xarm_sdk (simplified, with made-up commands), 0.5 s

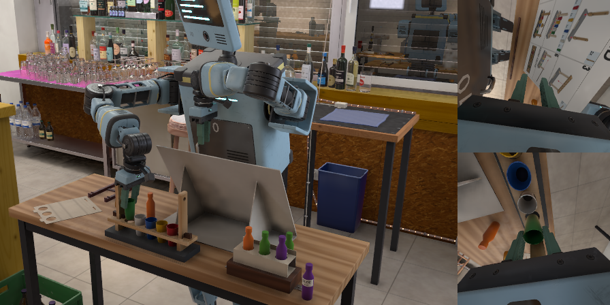R 474 -119 125, -1 -21 -98, 100 -3 0, 35. L 212 1 291, 0 0 -100, 100 3 0, 27. Base. Camera 1643 918 791, -83 -47 -31, -50 87 1
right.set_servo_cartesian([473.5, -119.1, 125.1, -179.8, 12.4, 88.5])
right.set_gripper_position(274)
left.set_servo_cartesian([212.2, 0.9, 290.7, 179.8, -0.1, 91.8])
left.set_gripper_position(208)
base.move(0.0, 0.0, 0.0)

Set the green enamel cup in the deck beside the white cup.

right.set_servo_cartesian([473.6, -119.2, 84.6, -179.9, 12.4, 88.5])
right.set_gripper_position(7)
left.set_servo_cartesian([212.2, 1.0, 290.7, 179.8, -0.1, 91.8])
base.move(0.0, 0.2, 0.0)
